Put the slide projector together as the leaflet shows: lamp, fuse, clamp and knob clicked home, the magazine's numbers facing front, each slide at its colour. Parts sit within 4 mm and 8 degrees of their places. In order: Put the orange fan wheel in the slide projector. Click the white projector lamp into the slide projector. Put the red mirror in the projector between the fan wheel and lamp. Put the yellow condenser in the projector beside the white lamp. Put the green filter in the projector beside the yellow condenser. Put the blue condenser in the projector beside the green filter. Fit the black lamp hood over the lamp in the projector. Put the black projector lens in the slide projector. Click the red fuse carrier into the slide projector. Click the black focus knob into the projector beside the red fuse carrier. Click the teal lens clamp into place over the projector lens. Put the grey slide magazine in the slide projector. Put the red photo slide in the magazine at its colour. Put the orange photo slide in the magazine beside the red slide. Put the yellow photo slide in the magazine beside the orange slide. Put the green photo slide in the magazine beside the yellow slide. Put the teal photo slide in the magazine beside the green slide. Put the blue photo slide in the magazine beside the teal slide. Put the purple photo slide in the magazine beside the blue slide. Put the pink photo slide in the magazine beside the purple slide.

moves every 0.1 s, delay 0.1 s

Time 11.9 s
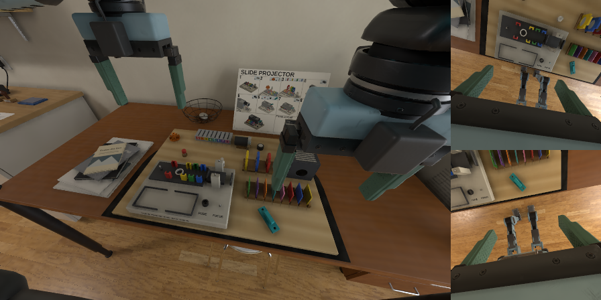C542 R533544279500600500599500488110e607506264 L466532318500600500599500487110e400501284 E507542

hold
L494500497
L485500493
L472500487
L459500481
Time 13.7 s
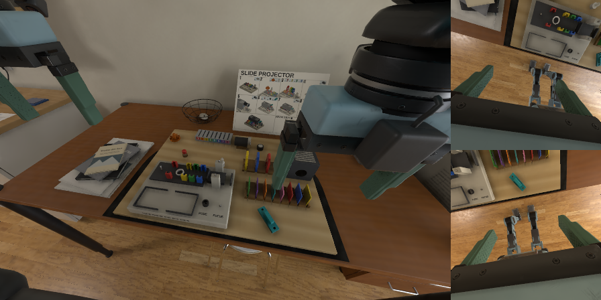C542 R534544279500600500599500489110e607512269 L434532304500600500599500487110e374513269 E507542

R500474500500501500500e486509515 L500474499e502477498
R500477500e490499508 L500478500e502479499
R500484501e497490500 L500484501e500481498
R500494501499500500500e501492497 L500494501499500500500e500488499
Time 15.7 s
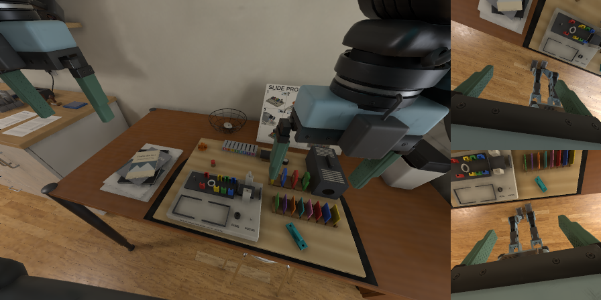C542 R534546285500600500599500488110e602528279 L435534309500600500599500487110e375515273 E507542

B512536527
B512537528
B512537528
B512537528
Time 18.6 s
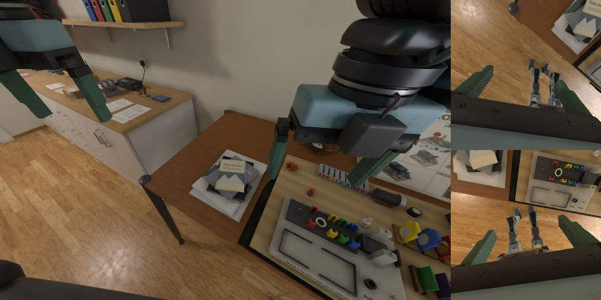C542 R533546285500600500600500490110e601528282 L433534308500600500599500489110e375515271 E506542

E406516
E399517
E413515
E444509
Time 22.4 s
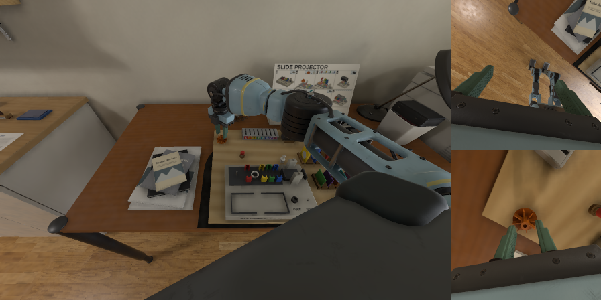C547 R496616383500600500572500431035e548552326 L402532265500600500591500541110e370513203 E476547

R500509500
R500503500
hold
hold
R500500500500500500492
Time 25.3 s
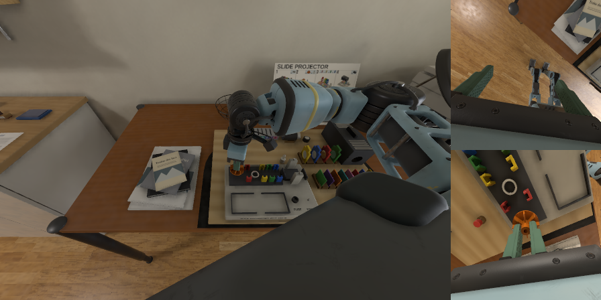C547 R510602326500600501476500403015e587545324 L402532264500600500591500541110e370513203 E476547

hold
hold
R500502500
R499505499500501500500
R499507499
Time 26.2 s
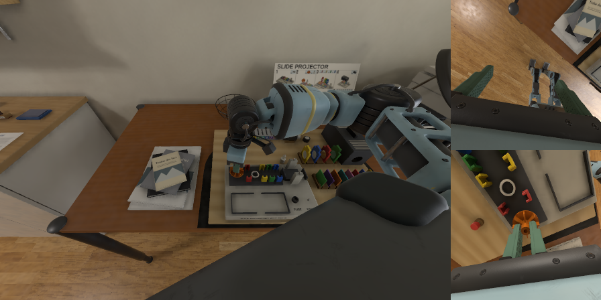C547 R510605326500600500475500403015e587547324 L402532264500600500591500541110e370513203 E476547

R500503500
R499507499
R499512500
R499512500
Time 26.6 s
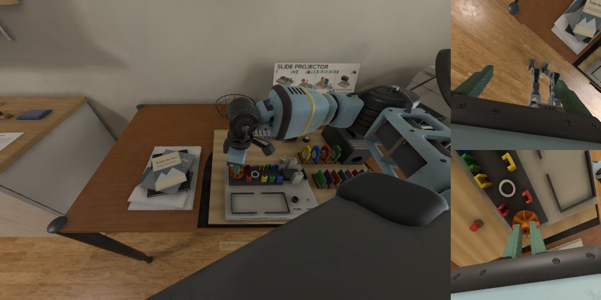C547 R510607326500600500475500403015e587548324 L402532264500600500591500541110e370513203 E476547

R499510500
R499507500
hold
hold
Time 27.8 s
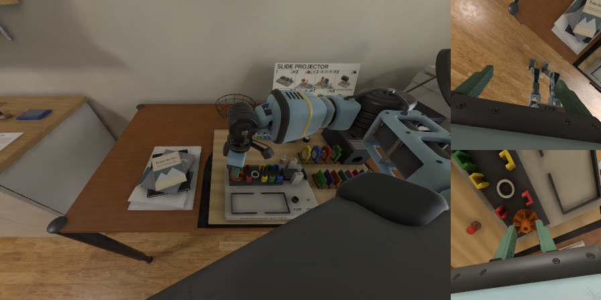C547 R510608326500600501475500403035e587549324 L402532264500600500591500541110e370513203 E476547

R536484517500521500500e533488488
R550491524500529500500e544494481
R556498526500532500500e545498477
R557503526500533500500e542499475
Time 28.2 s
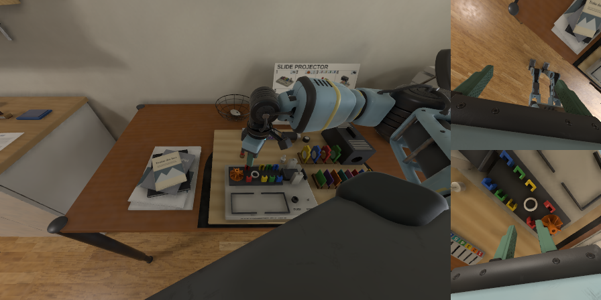C547 R527603334500600501444500417035e600545319 L402532264500600500591500541110e370514203 E476547

R556504526500534500500
R555505526500533500500
R553508525500531499500
R540512519500523499500
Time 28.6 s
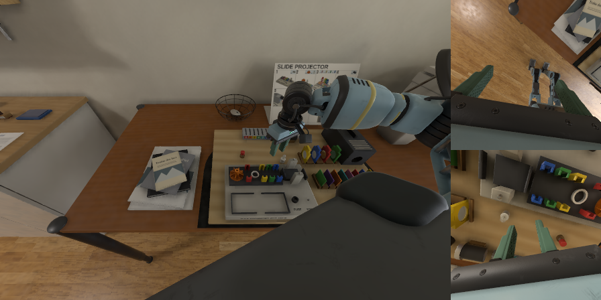C547 R552605346499600500411499455035e617545308 L402532264500600500591500541110e370513203 E476547

R522516510500513500500
R509513504
R502505501500501499500
hold
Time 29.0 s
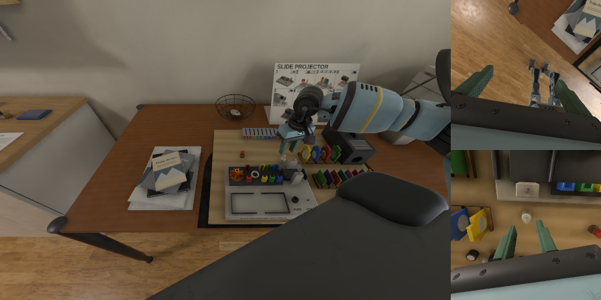C547 R561610350500600500404500472035e622546303 L402532264500600500591500541110e370513203 E476547

R499500500501500500500
hold
hold
R500505499
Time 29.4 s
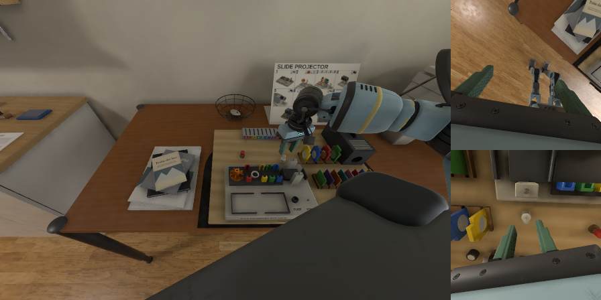C547 R560610350500600500404500472035e622546303 L402532264500600500591500541110e370513203 E476547

R499512498
R499518498
R500521499
R500520500
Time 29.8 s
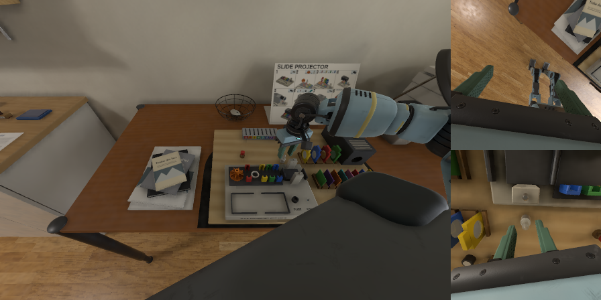C547 R560617349500600501404500472035e621548303 L402532264500600500591500541110e370513203 E476547

R500518500
R500512500
hold
hold
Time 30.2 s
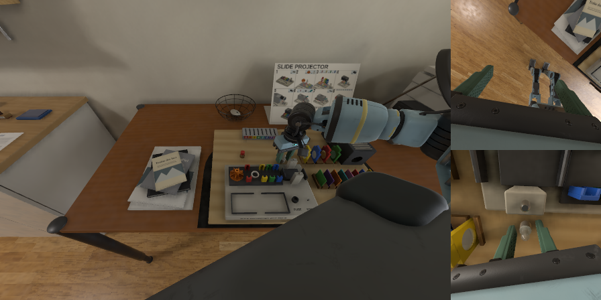C547 R560622349500600500404500472035e620550304 L402532264500600500591500541110e370513203 E476547

R500500500499500500465
hold
R500500500
hold
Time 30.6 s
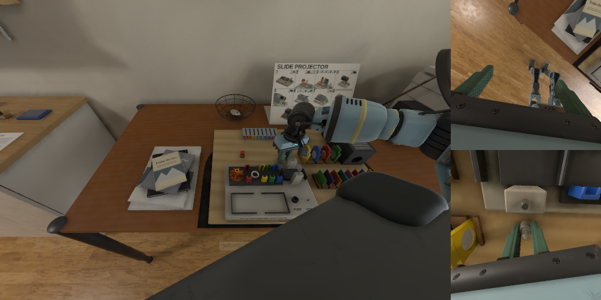C547 R560622349500600500404500472018e620550304 L402532264500600500591500541110e370513203 E476547

hold
R500492500e502493499
R500482500
R494469496501501500500
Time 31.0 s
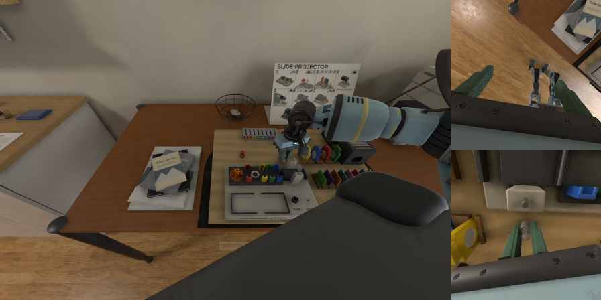C547 R560620349500600500404500472017e620549304 L402532264500600500591500541110e370513203 E476547

R486459490500503500500
R473460482500506500500
R460471474500509500500
R453483469500511500500
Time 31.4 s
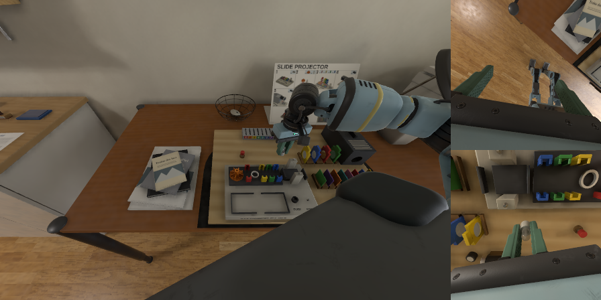C547 R551604343500600501402500478017e620545305 L402532264500600500591500541110e370513203 E476547

R451493467500511500500e473498522
R455503469500510501500e471500521
R462511474500509501500e472504518
R476518483500506501500
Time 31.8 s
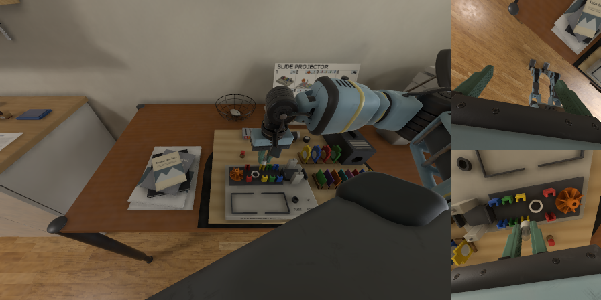C547 R532602329500600501400500494017e609545314 L402532264500600500591500541110e370513203 E476547

R490521493
R498516498
R500506501500500500500
hold
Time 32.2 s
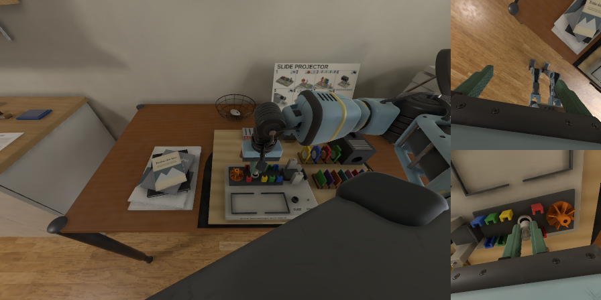C547 R527609326500600501400500498017e603548317 L402532264500600500591500541110e370513203 E476547

R500500500
hold
R501502500
R501506499499500499500
R501507499
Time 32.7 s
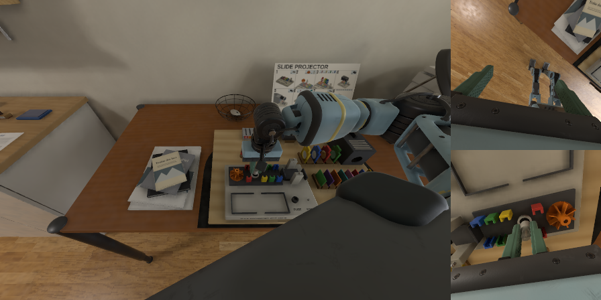C547 R527610326500600501400500498017e603548317 L402532264500600500591500541110e370513203 E476547

R500505500
R501503500
R503501500
R502501500
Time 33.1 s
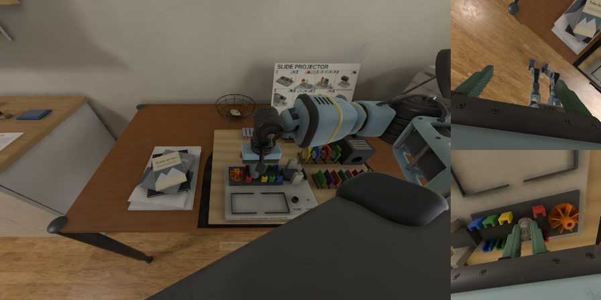C547 R527612326501600500400501498017e603549317 L402532264500600500591500541110e370513203 E476547

R499501500
R499502500
R500503500
hold
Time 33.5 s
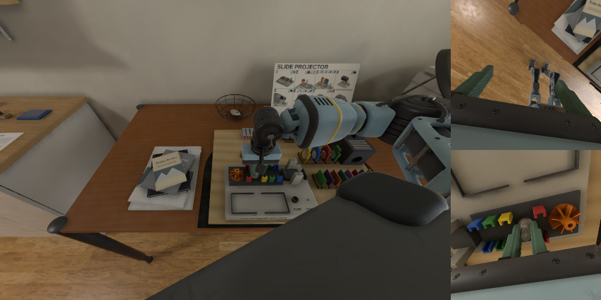C547 R527613326501600500400501498017e603550317 L402532264500600500591500541110e370513203 E476547

hold
hold
R500505500
R500508500
R500512500
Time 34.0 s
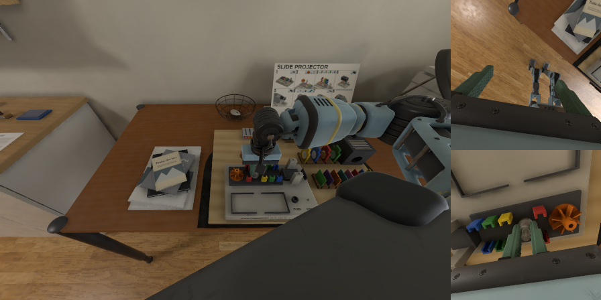C547 R527613327501600501400501498017e603550317 L402532264500600500591500541110e370513203 E476547

R500515500
R500515500
hold
R501510500
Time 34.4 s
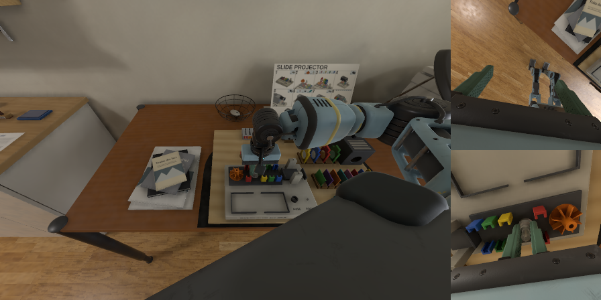C547 R527613327501600501400501498017e603550318 L402532265500600500591500541110e370514204 E476547

R501506500
R500505500
hold
R500505500
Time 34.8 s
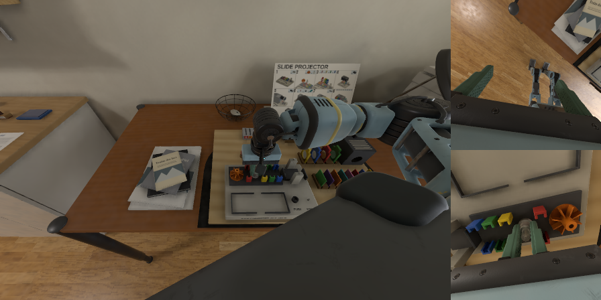C547 R527613326501600501400501498017e603550317 L402532264500600500591500541110e370513203 E476547

hold
hold
R500503500
R500501500
R500499500
R500498500
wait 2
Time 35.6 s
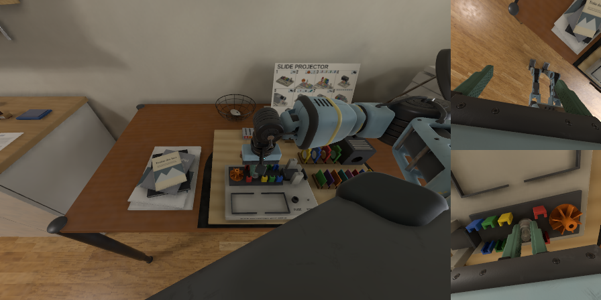C547 R527613326501600500400501498017e603550317 L402532264500600500591500541110e370513203 E476547

R500498500500500500512
hold
hold
hold
R500495500
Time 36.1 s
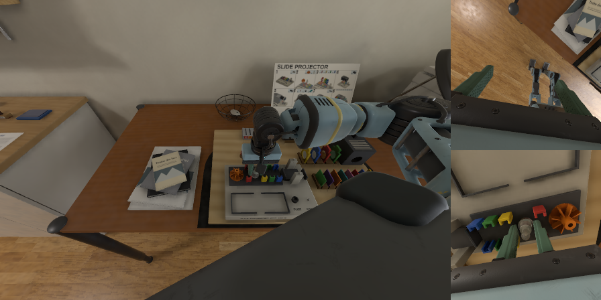C547 R527613326501600500400501497029e603550317 L402532264500600500591500541110e370513203 E476547

R500485500
R500471500e502487500
R501458500e501480500
R503451503500501500500e502479499
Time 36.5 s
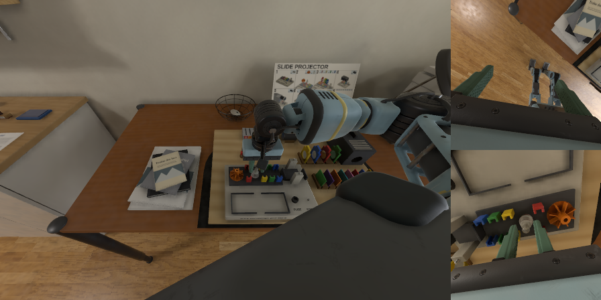C547 R527606326501600500400501497029e603547317 L402532264500600500591500541110e370513203 E476547

R509452507e507481496
R521464516
R537481527
R548494534
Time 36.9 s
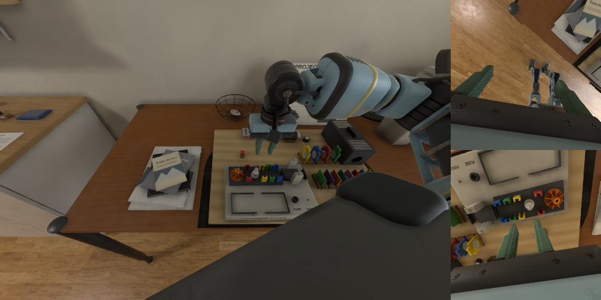C547 R532586330500600500400500498029e607539315 L402532264500600500591500541110e370513203 E476547

R551499536
R551501537
R551501537500501499500
R549500535
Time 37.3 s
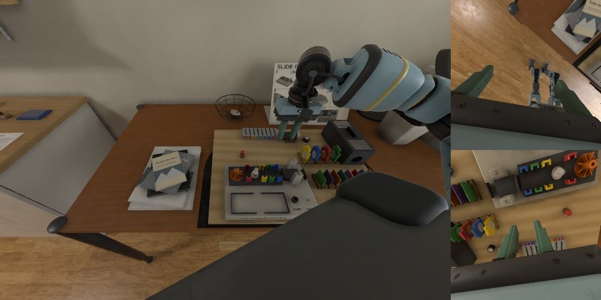C547 R554584345500600500400500498029e619541306 L402532264500600500591500541110e370513203 E476547

R548500534e509498491
R541501530
R529500522
R517501512
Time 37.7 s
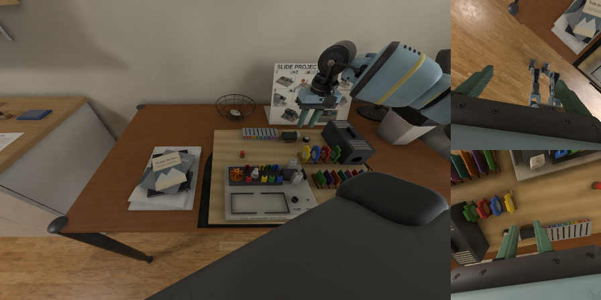C547 R574584360499600500400499499029e623541301 L402532265500600500591500541110e370513203 E476547

R506500505
hold
hold
R500500500
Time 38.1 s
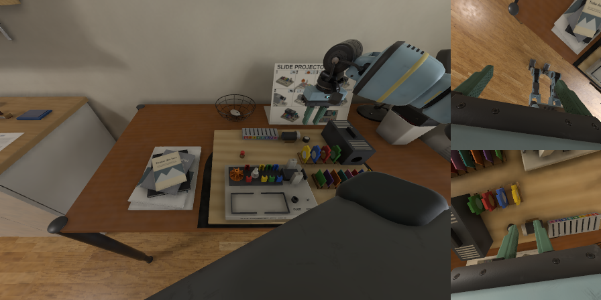C547 R579585363500600500400500499029e624541301 L402532265500600500591500541110e370513203 E476547

B498498500
B492492500
B483483500
B476476500
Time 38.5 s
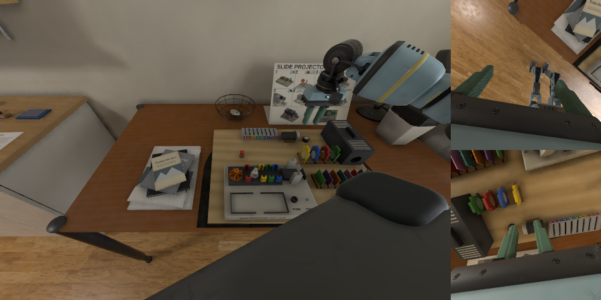C547 R579584363500600500400500499029e625541301 L402532265500600500591500541110e371513203 E476547

B472472500
B471471499
B474474499
B480480500
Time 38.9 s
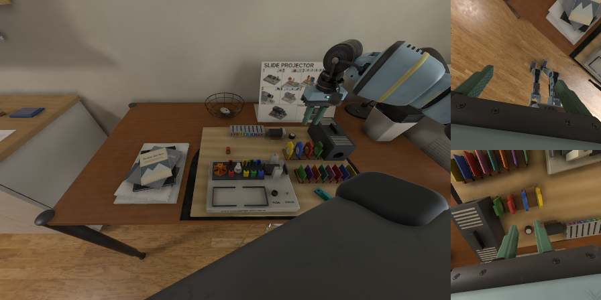C547 R579585363500600500400500499029e623541301 L402532265500600500591500541110e370513203 E476547

B487488500
hold
hold
hold
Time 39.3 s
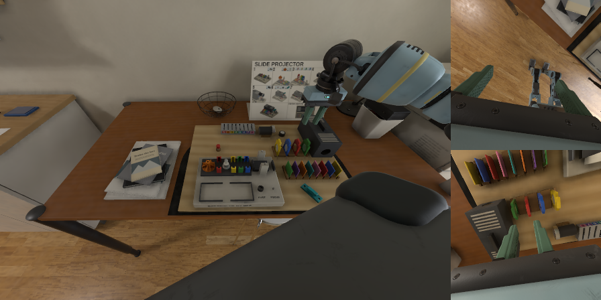C547 R578585363499600500400499499029e623541302 L402532264500600500591500541110e369513203 E476547

hold
hold
hold
hold
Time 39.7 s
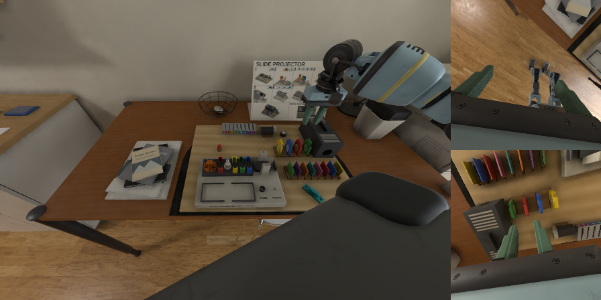C547 R579585363500600500400500499029e623541301 L402532265500600500591500541110e370513203 E476547

hold
hold
hold
R500510500500500500494
